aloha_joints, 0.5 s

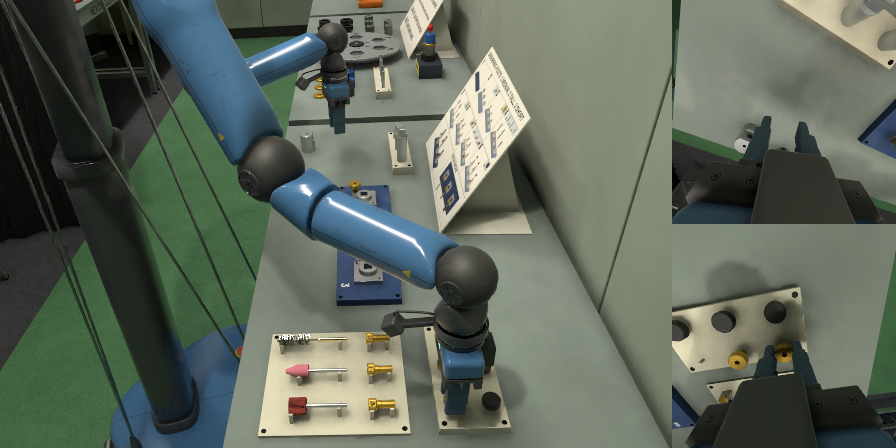R joints 53 27 61 0 -88 -38, 388 -624 42, 0 0 -100, -26 -96 0, 25. L joints 0 1 105 0 -106 0, 439 216 89, 0 0 -100, 0 -100 0, 36. Torso joints 809. Base. Camera 131 -1085 707, 18 80 -57, 97 -25 -5
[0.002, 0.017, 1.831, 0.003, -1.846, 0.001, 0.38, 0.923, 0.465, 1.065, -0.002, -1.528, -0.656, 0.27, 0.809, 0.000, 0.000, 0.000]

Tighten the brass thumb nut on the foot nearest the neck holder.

[-0.081, 0.014, 1.851, 0.002, -1.862, 0.374, 0.38, 0.906, 0.401, 1.255, -0.002, -1.654, -0.788, 0.00, 0.809, 0.000, 0.000, 0.000]
